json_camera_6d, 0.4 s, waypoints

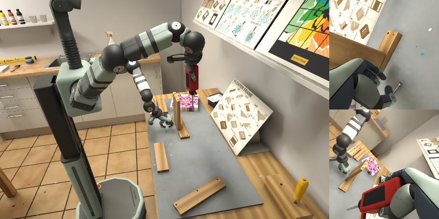R 103 -133 854, 9 81 58, 3 -59 81, 31, tips -7 17 101, 19 56 104, 5 65 105, -14 61 101. L 16 115 1300, 4 74 67, -100 8 -2, 8, tips 14 -25 90, 15 -54 92, 5 -37 63, -8 -34 56. Base. Camera 816, -7 -85 -53
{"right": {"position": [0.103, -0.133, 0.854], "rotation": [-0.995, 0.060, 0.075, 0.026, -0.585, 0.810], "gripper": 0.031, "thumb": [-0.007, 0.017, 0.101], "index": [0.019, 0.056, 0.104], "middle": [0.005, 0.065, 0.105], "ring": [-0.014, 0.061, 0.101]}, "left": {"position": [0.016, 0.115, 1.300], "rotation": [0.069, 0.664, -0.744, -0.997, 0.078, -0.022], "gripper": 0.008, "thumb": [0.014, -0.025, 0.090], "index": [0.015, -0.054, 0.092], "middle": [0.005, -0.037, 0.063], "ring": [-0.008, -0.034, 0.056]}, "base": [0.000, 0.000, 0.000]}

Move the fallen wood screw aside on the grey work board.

{"right": {"position": [0.103, -0.134, 0.854], "rotation": [-0.995, 0.061, 0.077, 0.027, -0.585, 0.811], "gripper": 0.016, "thumb": [0.015, 0.065, 0.079], "index": [0.017, 0.030, 0.092], "middle": [0.004, 0.044, 0.098], "ring": [-0.011, 0.053, 0.099]}, "left": {"position": [0.010, 0.139, 1.317], "rotation": [0.092, 0.661, -0.745, -0.995, 0.090, -0.043], "gripper": 0.008, "thumb": [0.014, -0.025, 0.090], "index": [0.015, -0.053, 0.091], "middle": [0.005, -0.036, 0.063], "ring": [-0.009, -0.034, 0.056]}, "base": [0.000, 0.000, 0.000]}
